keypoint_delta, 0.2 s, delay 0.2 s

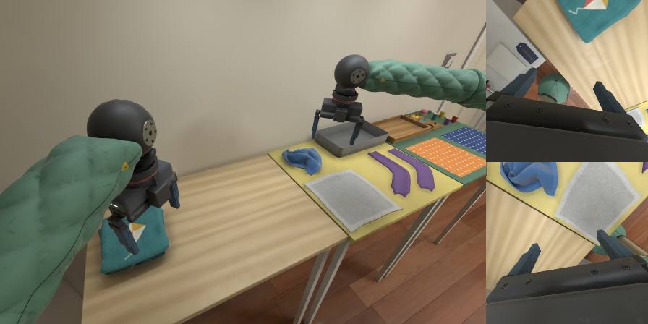R 298 383 652, 0 100 0, 94 0 -33, 110. L -172 371 293, 0 100 0, 41 0 91, 110. Base. Camera 1464, 0 60 80, 100 -1 0

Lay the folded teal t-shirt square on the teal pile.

done
